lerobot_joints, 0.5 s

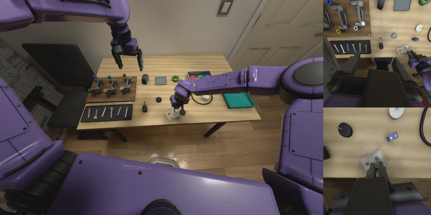R joints 115 14 49 101 87 55 -139, 486 -29 78, 16 7 -98, 37 -93 0, 13. L joints 153 16 19 89 0 -83 43, 532 223 312, 0 0 -100, 0 -100 0, 94. Torso joints 735. Camera 116 10 656, 51 8 -85, 15 -99 0
{"right_j1.pos": 114.9, "right_j2.pos": 14.0, "right_j3.pos": 48.6, "right_j4.pos": 101.5, "right_j5.pos": 86.6, "right_j6.pos": 55.3, "right_j7.pos": -138.6, "right_grip.pos": 14, "left_j1.pos": 153.0, "left_j2.pos": 15.9, "left_j3.pos": 18.7, "left_j4.pos": 89.2, "left_j5.pos": 0.4, "left_j6.pos": -83.2, "left_j7.pos": 42.8, "left_grip.pos": 100, "t1.pos": 734.9}

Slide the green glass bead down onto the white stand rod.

{"right_j1.pos": 105.5, "right_j2.pos": 7.5, "right_j3.pos": 51.0, "right_j4.pos": 67.6, "right_j5.pos": 95.6, "right_j6.pos": 66.1, "right_j7.pos": -155.6, "right_grip.pos": 10, "left_j1.pos": 153.1, "left_j2.pos": 15.9, "left_j3.pos": 18.7, "left_j4.pos": 89.2, "left_j5.pos": 0.4, "left_j6.pos": -83.2, "left_j7.pos": 42.8, "left_grip.pos": 100, "t1.pos": 734.8}
